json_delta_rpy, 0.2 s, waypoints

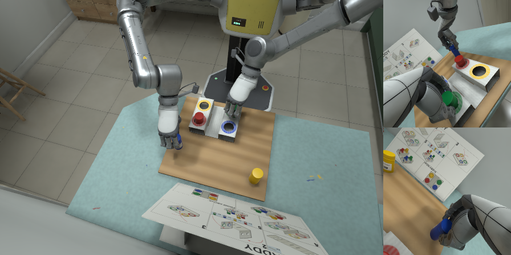R 777 -133 846, 0 0 -100, 98 17 0, 31, tips 15 27 134, 25 75 136, 6 74 136, -11 75 131. L 588 38 847, -1 0 -100, -97 25 1, 30, tips 15 -27 134, 25 -74 135, 6 -73 136, -11 -68 131. Base. Camera 1075 78 1524, -45 -22 -86, -32 95 -7

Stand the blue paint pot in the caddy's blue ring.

{"right": {"position": {"x": -0.4, "y": -0.2, "z": -1.9}, "grip": 0.15, "thumb": {"thumb_x": 0.0, "thumb_y": 1.3, "thumb_z": -0.5}, "index": {"index_x": -0.1, "index_y": -3.3, "index_z": -0.2}, "middle": {"middle_x": 0.0, "middle_y": -1.5, "middle_z": -0.1}, "ring": {"ring_x": 0.0, "ring_y": -5.7, "ring_z": 0.0}}, "left": {"position": {"x": -0.4, "y": 0.0, "z": 0.2}, "grip": 0.30, "thumb": {"thumb_x": 0.2, "thumb_y": -0.1, "thumb_z": -0.2}, "index": {"index_x": -0.1, "index_y": -0.6, "index_z": -0.1}, "middle": {"middle_x": 0.0, "middle_y": -0.8, "middle_z": -0.1}, "ring": {"ring_x": 0.0, "ring_y": -0.7, "ring_z": 0.0}}, "base": {"forward": -0.1, "left": 0.0, "turn_left": 0.0}}
